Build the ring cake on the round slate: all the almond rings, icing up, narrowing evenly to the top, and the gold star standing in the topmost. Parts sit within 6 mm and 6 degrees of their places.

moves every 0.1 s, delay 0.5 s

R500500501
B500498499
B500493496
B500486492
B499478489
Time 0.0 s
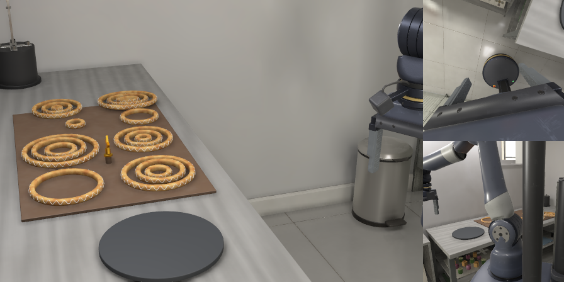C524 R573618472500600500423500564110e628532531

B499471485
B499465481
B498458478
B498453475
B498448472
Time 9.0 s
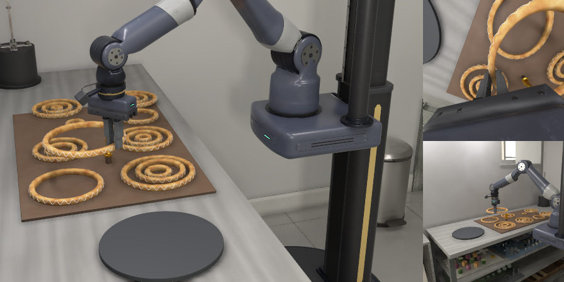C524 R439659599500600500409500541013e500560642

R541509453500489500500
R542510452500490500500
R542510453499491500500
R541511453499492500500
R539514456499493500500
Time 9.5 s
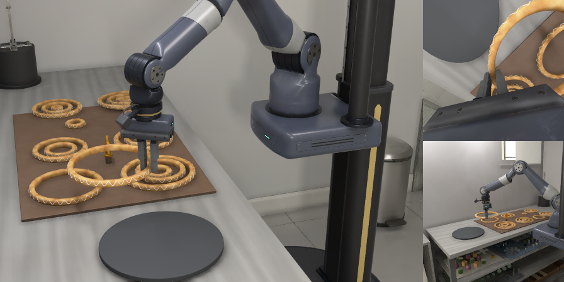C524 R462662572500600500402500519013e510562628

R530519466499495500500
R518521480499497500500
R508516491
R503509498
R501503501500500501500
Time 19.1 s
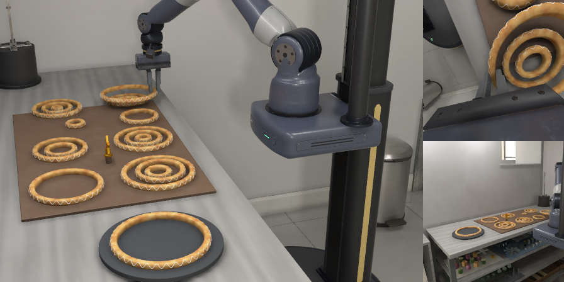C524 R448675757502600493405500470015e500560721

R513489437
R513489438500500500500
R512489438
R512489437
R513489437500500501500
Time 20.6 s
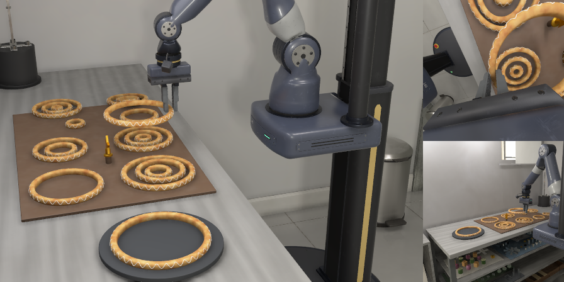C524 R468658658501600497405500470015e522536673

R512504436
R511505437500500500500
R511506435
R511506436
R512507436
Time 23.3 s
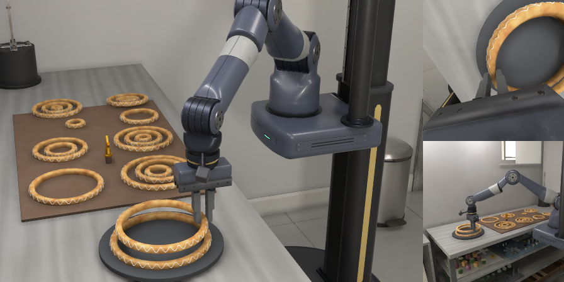C524 R491674539500600500405500470015e522577608

R501503501500500500509
hold
hold
hold
hold
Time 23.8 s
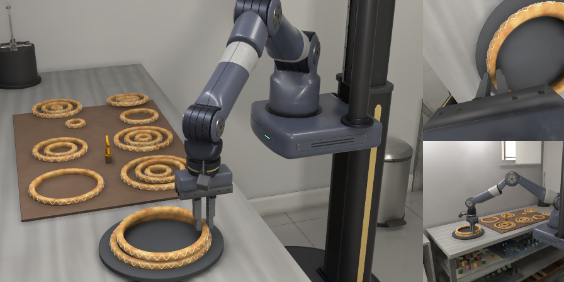C524 R491679538500600500405500470015e522580606

hold
hold
R500489501
R498480504
R490475517500502501500
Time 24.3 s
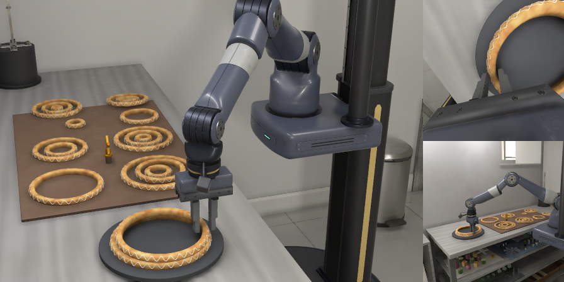C524 R491679538500600500405500470024e522580606

R481477533500505500500
R473483545500507500500
R469494550500508500500
R467498553500510500500
R467499554500511500500
R467499554500511500500
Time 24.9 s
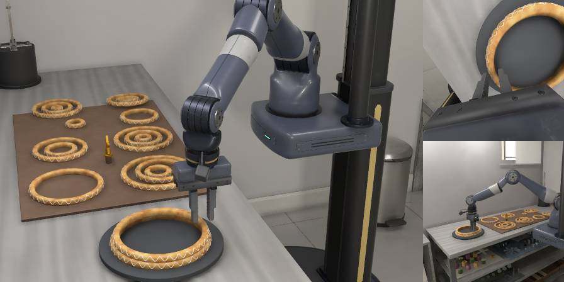C524 R488671543499600500404500472024e521571613

R468499554500511500500
R468499554501512500500
R467499554501512500500
R467500554500511500500
R467500554500510501500
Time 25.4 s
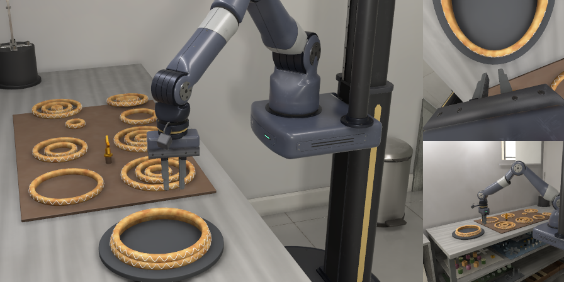C524 R471668571500600500401500489024e513560628

R468501552501508501500
R470505550501507500500
R478512537500505500500
R487517522500503500500
R494514511
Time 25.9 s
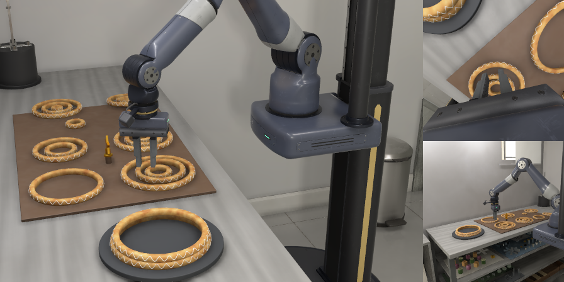C524 R452669600500600499401500511024e504556642

R498508504
R500503500
hold
hold
hold
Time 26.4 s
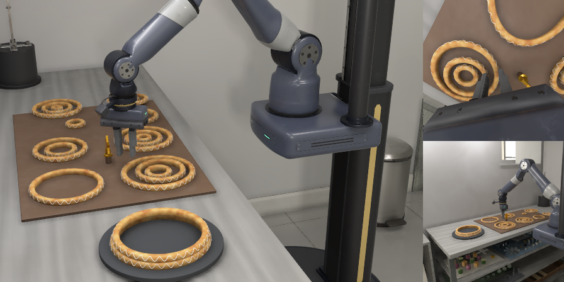C524 R440674619500600500402500521024e496559649

hold
hold
R502499501
hold
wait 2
R501506500
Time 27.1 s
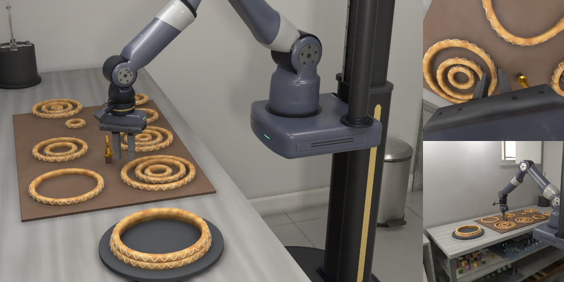C524 R440676620500600500402500521024e495560649

R501512500
R501514500
R500513500
R501510501
R501505501
hold
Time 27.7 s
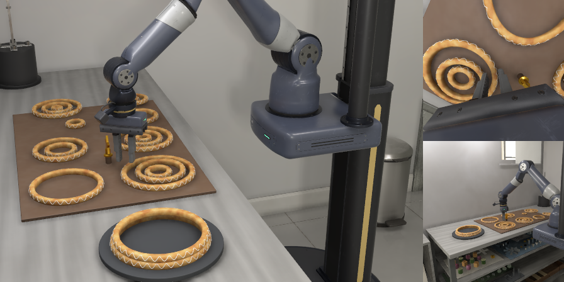C524 R440678620500600500402500521024e495560649

R500500501
R501500501500500501476
hold
hold
hold
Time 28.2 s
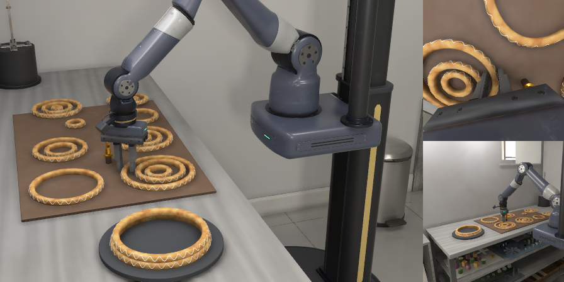C524 R440683620500600500402500521024e492564647

hold
hold
R500489501
R501479497500501500500
R506473481500506500500
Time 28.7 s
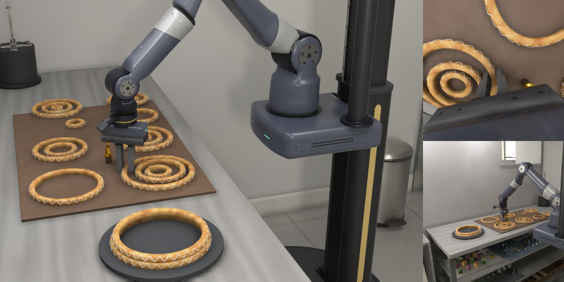C524 R440684620499600500402499521016e493564647

R511473462500512499500
R513478449500517499500
R515486443500520500500
R516490440499522500500
R516491439499523500500
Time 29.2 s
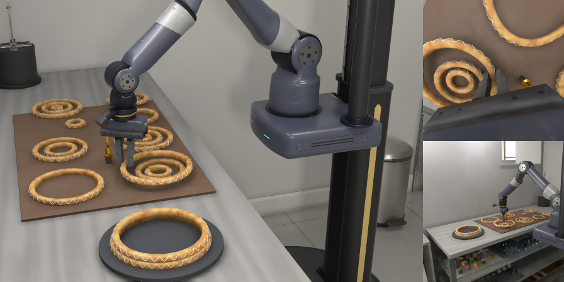C524 R441677616499600500403499525015e496560647

R516491440499523500500
R516491440499522500500
R516492440499520500500
R515496443499517500500
R511506458499511500500
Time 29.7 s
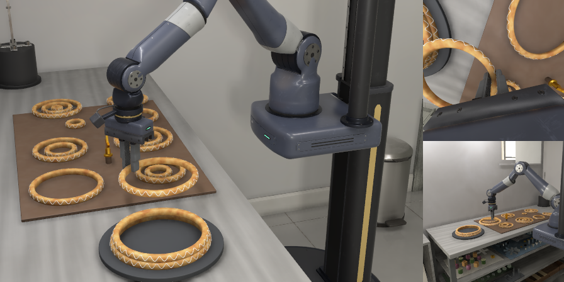C524 R449669585500600501420499560015e502564632

R507513473499506500500
R503512487
R501507497
R500503501499500500500
hold
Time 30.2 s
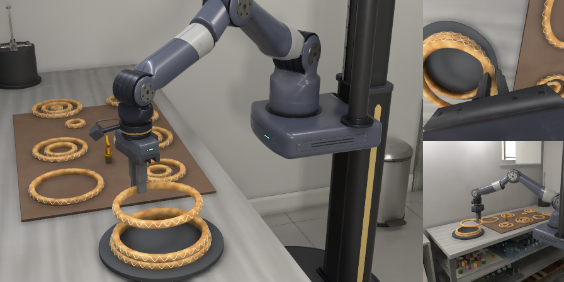C524 R456666556499600501443499582015e506576619

hold
hold
hold
hold
R500498502
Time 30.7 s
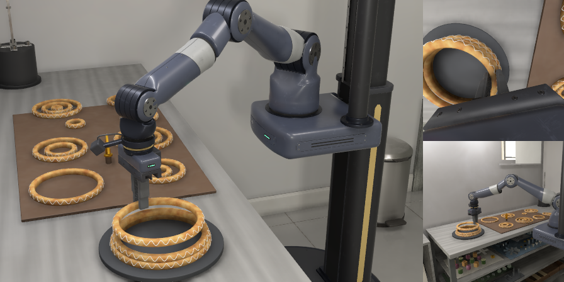C524 R457672551499600501446499584015e506584614

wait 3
R502504501
R503510502499500499500
R503510502
R501507502500500500510
R501503501500500500508
hold
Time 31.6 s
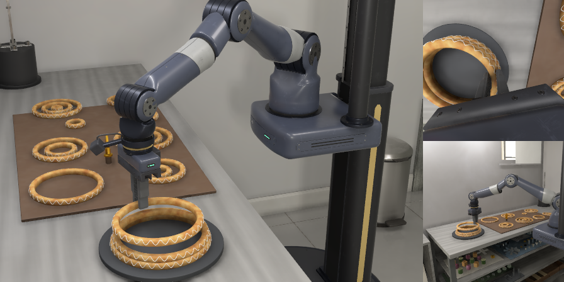C524 R457672551499600501446499584015e506584614

hold
hold
hold
R500489501
R499479504500501501500
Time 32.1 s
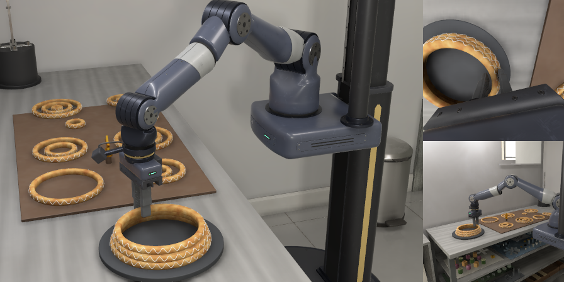C524 R458676551500600500446500584023e505585614

R489475517500503501500
R477478531500506500500
R467487543500509499500
R463496548500510500500
R461500550500512500500
R462501551500513500500
R462502549500513500500
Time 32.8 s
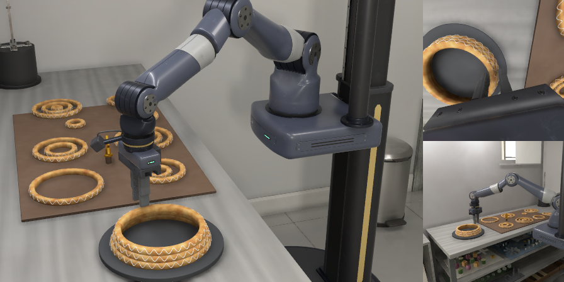C524 R456669554499600500447499585023e505580616

R462501550500513501500
R462502550500513501500
R461501551500512500500
R462504549500511500500
R465508546500509500500
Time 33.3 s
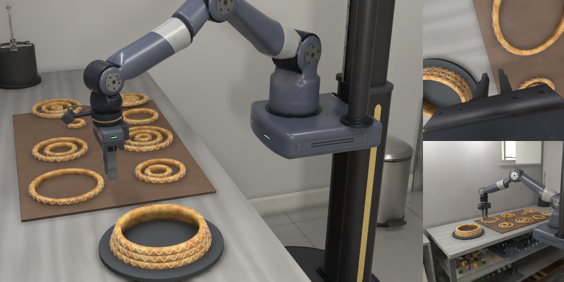C524 R433667582500600500468500595023e493575632

R473514536501506500500
R484518521501503501500
R493515510500502501500
R499508504
R501503501
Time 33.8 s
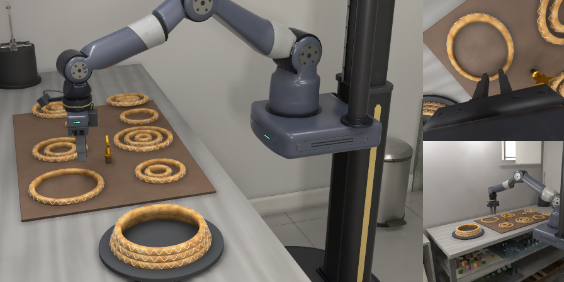C524 R414668606500600500489500599023e484578643

hold
hold
hold
hold
hold
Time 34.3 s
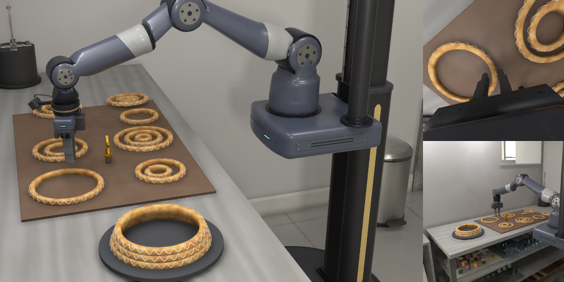C524 R406676617500600500496500600023e478585648

R501499500
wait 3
R501505501
R501511500
R501514500
R501514500
R501511501
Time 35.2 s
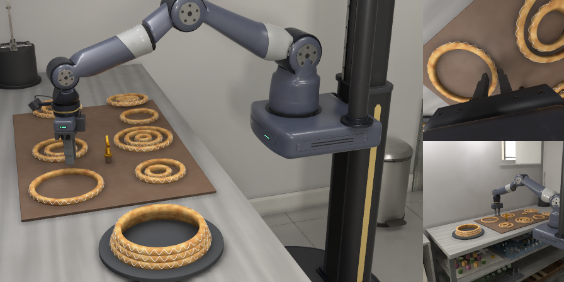C524 R406676617500600500496500600023e478585647

R500505501
R501502501
hold
hold
R500499501500500500477
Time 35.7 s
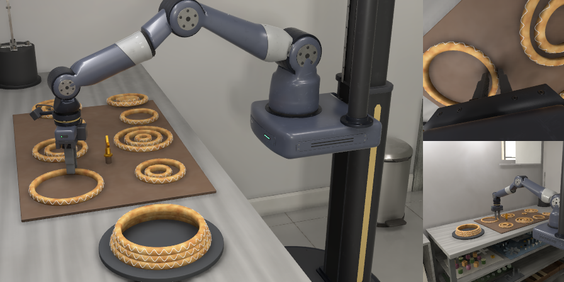C524 R406683616500600500496500600023e477588647

hold
R501499501
hold
hold
hold
